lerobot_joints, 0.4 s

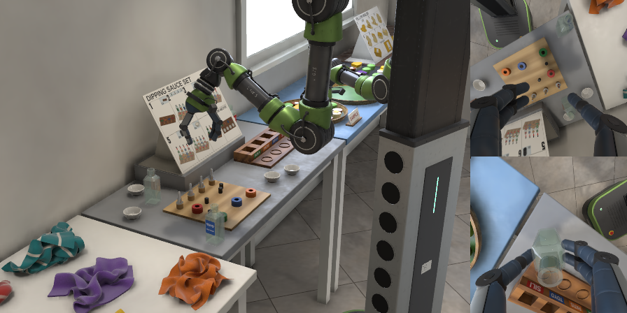R joints 11 11 81 -13 -55 -159, 591 -339 102, 0 0 -100, -88 47 0, 38, tips 0 -28 144, 12 28 146, -12 28 146. L joints 20 -4 129 -35 -100 -134, 388 399 273, 0 0 -100, 17 99 0, 59, tips 0 38 145, 12 -38 146, -12 -38 146. Torso joints 768. Base. Camera -1046 1379 968, 72 -56 -40, -62 -79 -1
{"right_j1.pos": 10.9, "right_j2.pos": 11.4, "right_j3.pos": 81.2, "right_j4.pos": -13.1, "right_j5.pos": -54.6, "right_j6.pos": -159.0, "right_grip.pos": 30, "right_thumb_x.pos": 0.0, "right_thumb_y.pos": -27.8, "right_thumb_z.pos": 144.4, "right_index_x.pos": 11.5, "right_index_y.pos": 27.6, "right_index_z.pos": 146.3, "right_middle_x.pos": -11.5, "right_middle_y.pos": 27.8, "right_middle_z.pos": 146.5, "left_j1.pos": 20.1, "left_j2.pos": -4.2, "left_j3.pos": 129.0, "left_j4.pos": -34.6, "left_j5.pos": -100.0, "left_j6.pos": -133.7, "left_grip.pos": 47, "left_thumb_x.pos": 0.0, "left_thumb_y.pos": 38.3, "left_thumb_z.pos": 145.5, "left_index_x.pos": 11.5, "left_index_y.pos": -37.7, "left_index_z.pos": 146.5, "left_middle_x.pos": -11.5, "left_middle_y.pos": -37.7, "left_middle_z.pos": 146.5, "t1.pos": 767.7, "forward.pos": 0.0, "left.pos": 0.0, "turn_left.pos": 0.0}

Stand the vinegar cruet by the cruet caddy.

{"right_j1.pos": 0.4, "right_j2.pos": 16.3, "right_j3.pos": 80.4, "right_j4.pos": -35.0, "right_j5.pos": -77.8, "right_j6.pos": -116.2, "right_grip.pos": 19, "right_thumb_x.pos": 0.0, "right_thumb_y.pos": -9.6, "right_thumb_z.pos": 138.7, "right_index_x.pos": 11.5, "right_index_y.pos": 11.7, "right_index_z.pos": 142.4, "right_middle_x.pos": -11.5, "right_middle_y.pos": 11.9, "right_middle_z.pos": 142.5, "left_j1.pos": 20.1, "left_j2.pos": -4.2, "left_j3.pos": 128.9, "left_j4.pos": -34.6, "left_j5.pos": -99.9, "left_j6.pos": -133.6, "left_grip.pos": 47, "left_thumb_x.pos": 0.0, "left_thumb_y.pos": 38.4, "left_thumb_z.pos": 145.2, "left_index_x.pos": 11.5, "left_index_y.pos": -38.0, "left_index_z.pos": 146.6, "left_middle_x.pos": -11.5, "left_middle_y.pos": -38.0, "left_middle_z.pos": 146.6, "t1.pos": 767.8, "forward.pos": 0.0, "left.pos": 0.0, "turn_left.pos": 0.0}
